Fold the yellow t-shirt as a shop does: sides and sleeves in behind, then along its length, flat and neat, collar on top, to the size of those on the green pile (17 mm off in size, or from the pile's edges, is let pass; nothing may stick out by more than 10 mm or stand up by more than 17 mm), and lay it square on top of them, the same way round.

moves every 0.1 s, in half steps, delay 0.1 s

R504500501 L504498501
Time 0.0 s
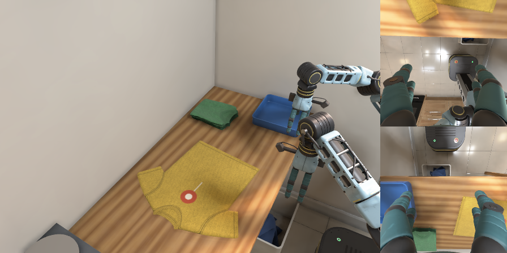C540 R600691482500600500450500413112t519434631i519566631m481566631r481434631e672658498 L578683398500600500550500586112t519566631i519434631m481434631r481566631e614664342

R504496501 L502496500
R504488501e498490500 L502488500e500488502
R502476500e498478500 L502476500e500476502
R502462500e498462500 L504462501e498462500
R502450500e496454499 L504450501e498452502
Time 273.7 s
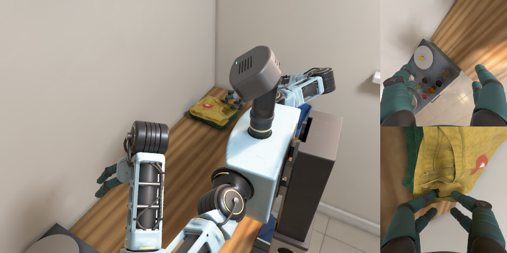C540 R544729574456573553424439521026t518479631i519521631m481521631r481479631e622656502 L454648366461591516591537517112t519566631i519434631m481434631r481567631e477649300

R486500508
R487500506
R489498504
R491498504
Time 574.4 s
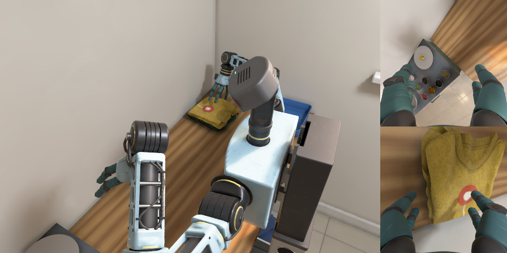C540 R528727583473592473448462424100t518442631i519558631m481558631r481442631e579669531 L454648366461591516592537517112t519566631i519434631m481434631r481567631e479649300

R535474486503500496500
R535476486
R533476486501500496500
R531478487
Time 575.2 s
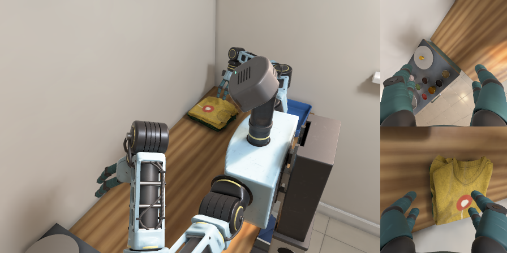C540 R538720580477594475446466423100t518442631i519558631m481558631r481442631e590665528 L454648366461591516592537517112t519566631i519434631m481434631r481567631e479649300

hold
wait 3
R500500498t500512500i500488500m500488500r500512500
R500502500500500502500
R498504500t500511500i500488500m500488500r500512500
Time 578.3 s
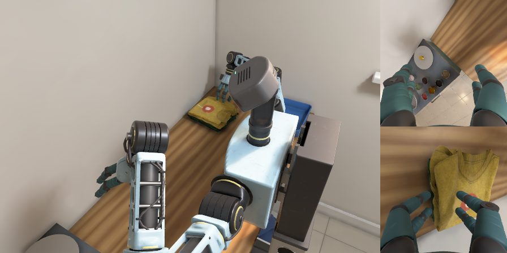C540 R535727582474591467448458426046t518469631i519531631m481531631r481469631e580669530 L454648366461591516592537517112t519566631i519434631m481434631r481567631e479649300

R500506498t500501500i500499500m500499500r500501500
R501508496t500509498i500487497m500487497r500514497
R501508496t500500501i500500501m500500501r500500501
R500508498t500503500i500495500m500495500r500505500
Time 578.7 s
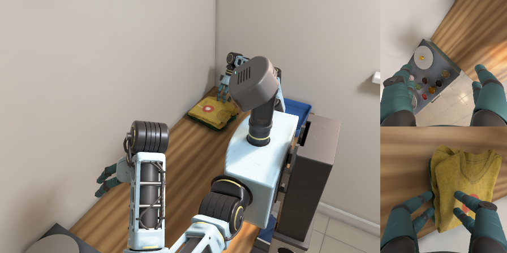C540 R535729582474591467448458426038t518472630i519526630m481526630r481474630e580670530 L454648366461591516592537517112t519566631i519434631m481434631r481567631e479649300

R500508498t500498501i500505501m500505501r500495501
R500508498
R500508498t500500501i500502501m500502501r500498501
R502506498t500501500
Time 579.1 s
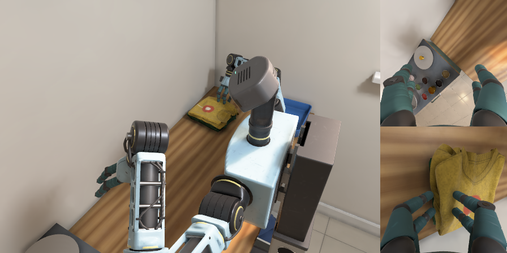C540 R535731582474591467448458426036t518474631i519525630m481525631r481475631e580670530 L454648366461591516592537517112t519566631i519434631m481434631r481567631e479649300

R502506498t500504499i500494499m500494499r500507499
R502506498t500510497i500485496m500485496r500515496
R500508498t500514496i500479493m500478493r500522492
R500506498t500514496i500480493m500480493r500520492
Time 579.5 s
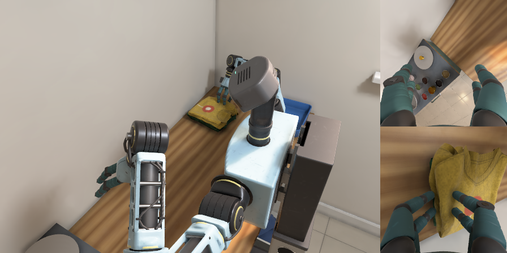C540 R535732582474591467448458426028t518478630i519521630m481521630r481480630e579670530 L454648366461591516592537517112t519566631i519434631m481434631r481567631e479649300

R500506498t500507499i500490497m500490497r500510497
R502504498t500502501i500499501m500497500r500503501
R502504498t500499502i500502503m500499501r500500502
Ri500503502m500500501r500499501
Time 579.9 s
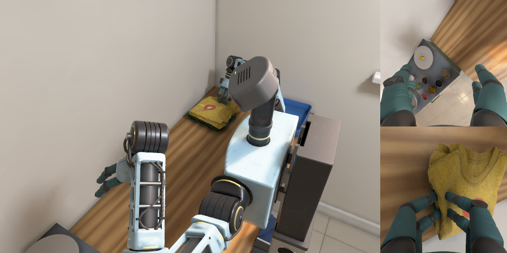C540 R535733582474591467448458426005t518487628i519509627m481511628r481490627e579671531 L454648366461591516592537517112t519566631i519434631m481434631r481567631e479649300

R500502498t500499501i500502502m500500501r500499501
Ri500502501m500501501r500499501
Rt500499501i500502501r500498501
Ri500502501m500501501
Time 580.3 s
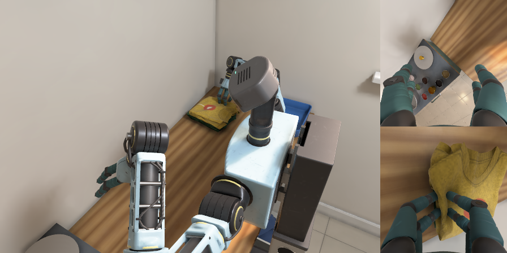C540 R535734582474591467448458426010t518486630i519512629m481513629r481488629e579671531 L454648366461591516592537517112t519566631i519434631m481434631r481567631e479649300

Ri500502501m500501501r500499501
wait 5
R502498500i500501501m500501500r500499500
R502496500t500497500i500504501m500504500r500496500
R504494503t500495501i500507501m500506501r500493501
R504492503t500494501i500507501m500507501r500492501
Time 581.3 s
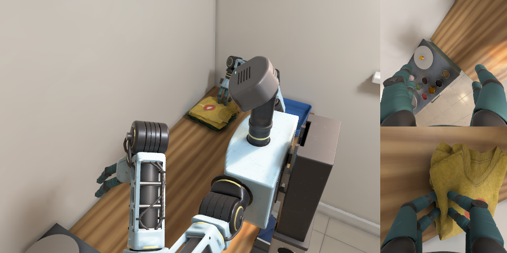C540 R535734582474591467448458426013t518485631i519514630m481515630r481486631e579671531 L454648366461591516592537517112t519566631i519434631m481434631r481567631e479649300

R504492503t500493500i500509500m500507500r500492500
R504490503m500506500
R504490503t500495500i500506500m500506500r500494500
R504488503t500495500i500505500m500506500r500495500
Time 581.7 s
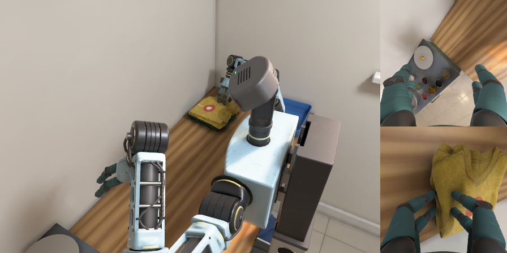C540 R535733583474591467448458426030t518477631i519523631m481522631r481477631e578671531 L454648366461591516592537517112t519566631i519434631m481434631r481567631e479649300

R504486503t500495500i500505500m500505500r500495500
R504484503t500495500i500505500m500506500r500495500
R504484503t500496500i500505500r500495500
R504482503t500495500i500506500m500506500r500494500
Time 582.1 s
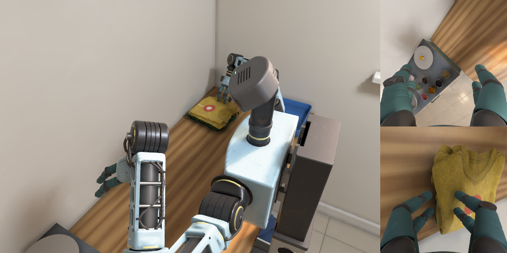C540 R536731584474591467448458426041t518471631i519528631m481528631r481472631e577671531 L454648366461591516592537517112t519566631i519434631m481434631r481567631e479649300

R504482501t500496500
R502480500t500495500i500505500m500505500r500495500
R502480498503500496500t500496500i500504500m500504500r500496500
R503480496507500495500t500495500i500505500m500506500r500494500
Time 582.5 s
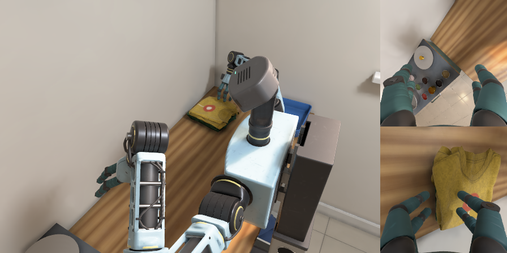C540 R536728584474591467448458426051t518466631i519534631m481534631r481466631e577670531 L454648366461591516592537517112t519566631i519434631m481434631r481567631e479649300

R503480494509500496500t500496500i500505500
R505480493509500496500t500495500i500506500m500506500r500494500
R505480493509500496500t500496500
R508480491509500496500t500495500i500505500m500505500r500495500
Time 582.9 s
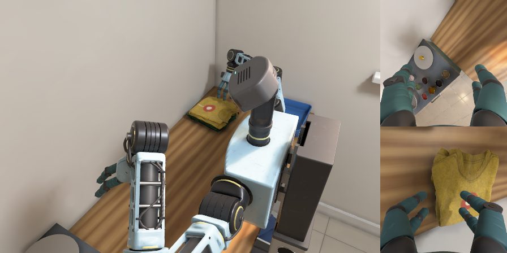C540 R537725584476593471446462424062t518461631i519539631m481539631r481461631e581668530 L454648366461591516592537517112t519566631i519434631m481434631r481567631e479649300

R506480491509500496500t500496500i500504500m500504500r500496500
R508480489507500495500t500495500i500506500m500506500r500494500
R510482490507500493500t500496500
R508482487507500495500t500495500i500506500m500506500r500494500
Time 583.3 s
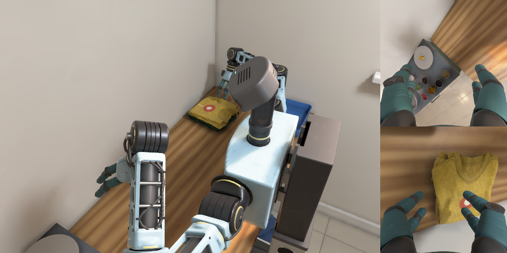C540 R538722583479595476445468422072t518456631i519544631m481544631r481456631e586666529 L454648366461591516592537517112t519566631i519434631m481434631r481567631e479649300

R510482488507500495500t500496500m500504500
R509482485507502495500t500495500i500505500m500505500r500495500
R511482486507500495500i500504500r500496500
R509484485507500495500t500495500i500505500m500506500r500495500
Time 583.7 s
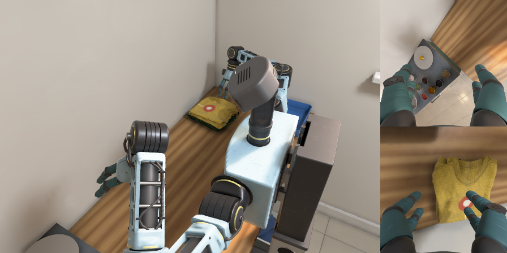C540 R539719581482596480444473421083t518450631i519550631m481549631r481450631e590665528 L454648366461591516592537517112t519566631i519434631m481434631r481567631e479649300

R508484487507500497500i500504500m500504500r500496500
R508486487505500497500t500494500i500506500m500506500r500494500
hold
R505494495502500498500
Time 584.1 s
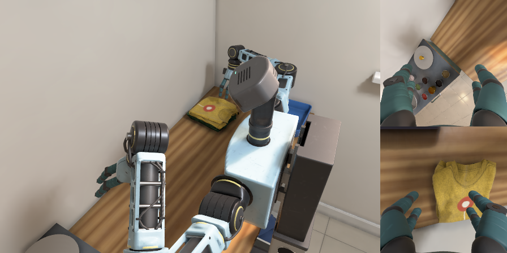C540 R541717580484597484443478420093t518445631i519555631m481555631r481445631e594663526 L454648366461591516592537517112t519566631i519434631m481434631r481567631e479649300

R503496496
hold
hold
hold
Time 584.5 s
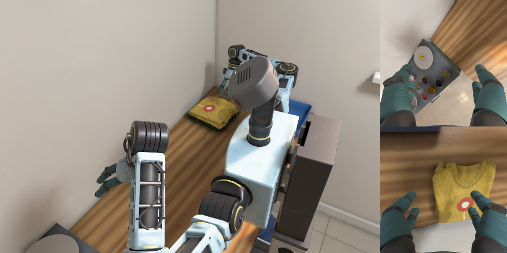C540 R541716579485598485443479420100t518442631i519558631m481558631r481442631e595663526 L454648366461591516592537517112t519566631i519434631m481434631r481567631e479649300

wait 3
R497496491502500498500
R494496487505500497500
R492494478507500495500
R489492474509500496500
R486490467509500494500
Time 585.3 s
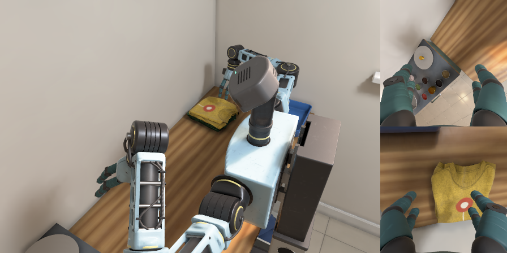C540 R540716577487598487443482420100t518442631i519558631m481558631r481442631e596663525 L454648366461591516592537517112t519566631i519434631m481434631r481567631e479649300

R484488465512500492500
R481488460514500490500
R481488458514500490500e513500494
R480488456514500490500e509504496
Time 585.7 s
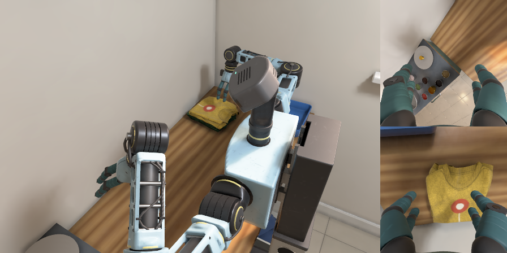C540 R537714572491599494442490419100t518442631i519558631m481558631r481442631e598661524 L454648366461591516592537517112t519566631i519434631m481434631r481567631e479649300

R478488453514500490500
R478488453514500488500
R480488456514500488500
R481490458514500490500
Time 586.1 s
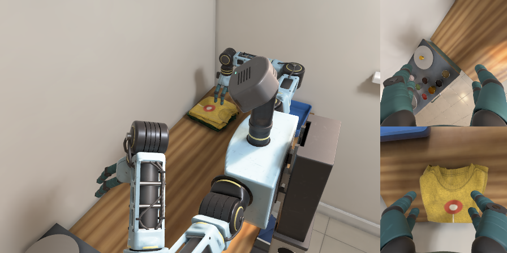C540 R534712565498600503442501419100t518442631i519558631m481558631r481442631e600662523 L454648366461591516592537517112t519566631i519434631m481434631r481567631e479649300

R481490460514500492500
R482490462512500492500
R486490467512500492500
R489492474509500494500
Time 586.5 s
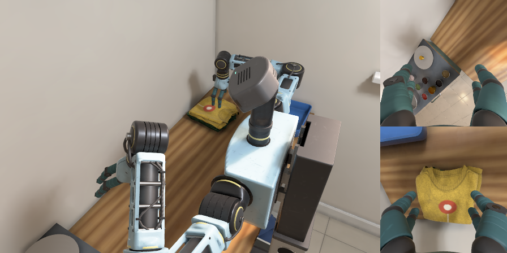C540 R530711558503599511442511419100t518442631i519558631m481558631r481442631e599662523 L454648366461591516592537517112t519566631i519434631m481434631r481567631e479649300

R492494478507500495500
R494496487
R497498491
hold
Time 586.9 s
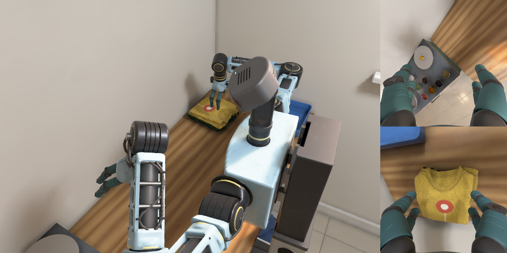C540 R528710555507598516443517420100t518442631i519558631m481558631r481442631e598662524 L454648366461591516592537517112t519566631i519434631m481434631r481567631e479649300

hold
hold
R499500492502500498500t500505500i500495500m500496500r500504500
R497500485505500497500
R492502478507500495500m500496500r500504500
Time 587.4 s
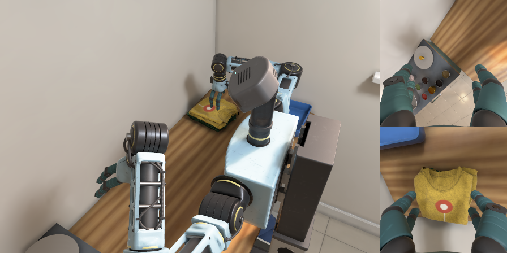C540 R528710554507598516443517420098t518443631i519557631m481557631r481443631e598662524 L454648366461591516592537517112t519566631i519434631m481434631r481567631e479649300

R489502474509500494500t500504500i500496500m500496500r500504500
R488506467510500492500i500495501m500495501r500505501
R486508463512500492500t500515501i500476501m500477501r500523501
R487512461512502490500t500506501i500491501m500491501r500509501
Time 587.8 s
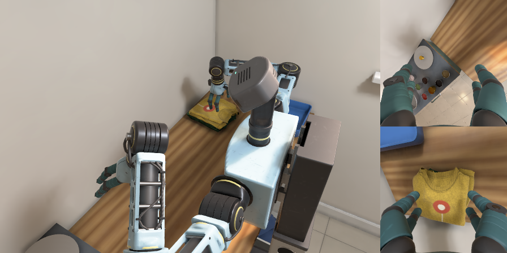C540 R526710550511597521443523421087t518449631i519552631m481552631r481448631e596662525 L454648366461591516592537517112t519566631i519434631m481434631r481567631e479649300

R487514461514502490500t500516499i500476498m500476498r500524498
R486516463514502488500t500493499i500511498m500510498r500490498
R488518463516500489500i500513499
R490522466516500489500m500516499r500484499
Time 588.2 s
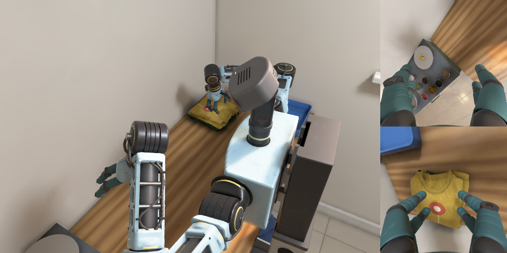C540 R524713544517594529444533424057t518461632i519534632m481534632r481466632e591664527 L454648366461591516592537517112t519566631i519434631m481434631r481567631e479649300

R492524468516502489500
R493526472517502487500
R494526477517502487500
R498528479516500489500
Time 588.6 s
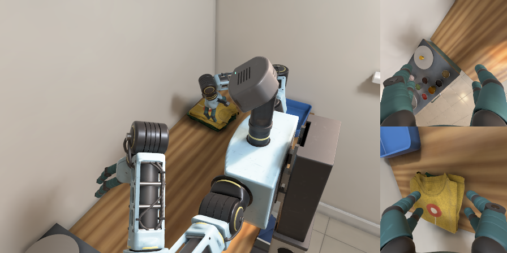C540 R522717539524590538447544428084t518450631i519550631m481550631r481450631e585667529 L454648366461591516592537517112t519566631i519434631m481434631r481567631e479649300

R499528484514500490500
R503530486514500492500
R502530488512500492500
R502530490509500494500
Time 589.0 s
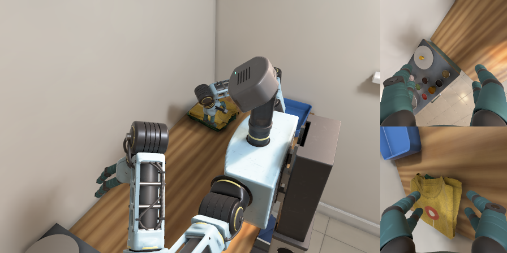C540 R522721536529584545450554433084t518450631i519550631m481550631r481450631e580670530 L454648366461591516592537517112t519566631i519434631m481434631r481567631e479649300

R503528492509500494500
R503524494507500495500
R503520496507502495500
R503512496
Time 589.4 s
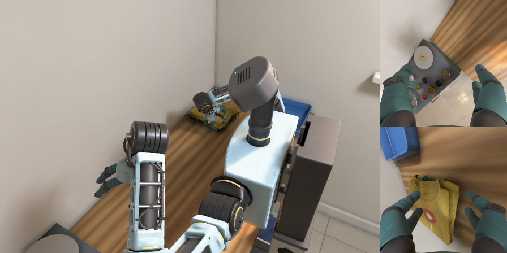C540 R522726535533580550452560436084t518450631i519550631m481550631r481450631e576673531 L454648366461591516592536517112t519566631i519434631m481434631r481567631e479649300

hold
hold
hold
hold
hold
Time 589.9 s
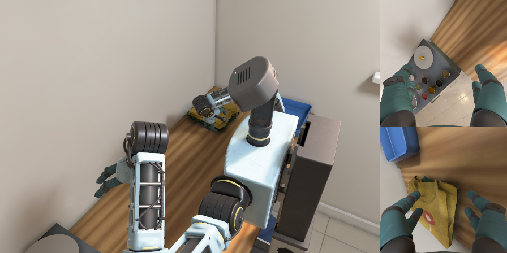C540 R522728535534579551452562437084t518450631i519550631m481550631r481450631e575674531 L454648366461591516592536517112t519566631i519434631m481434631r481567631e479649300

R502500500
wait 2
R504504503500498500500
R505508505500496500500
R505512507
R505514507500496500500
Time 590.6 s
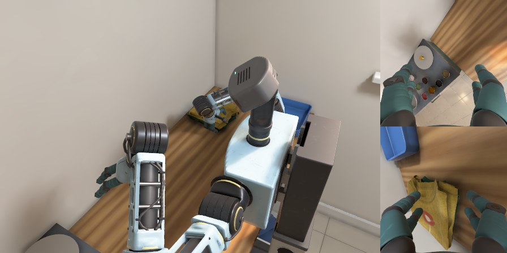C540 R523729536534579552453562437084t518450631i519550631m481550631r481450631e576674531 L454648366461591516592536517112t519566631i519434631m481434631r481567631e479649300

R505512507500496502500
R507510507500494502500
R507508507
R508508510502496500500
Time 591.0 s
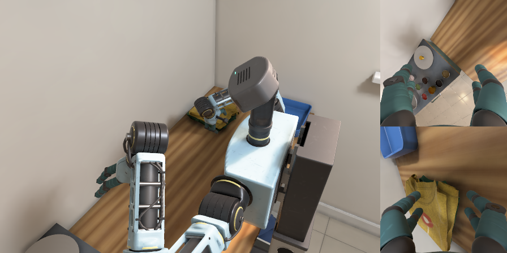C540 R523731537532579552454561435084t518450631i519550631m481550631r481450631e577673531 L454648366461591516592536517112t519566631i519434631m481434631r481567631e479649300

R508504510
R508502510500498500500
R508502510
R508500512
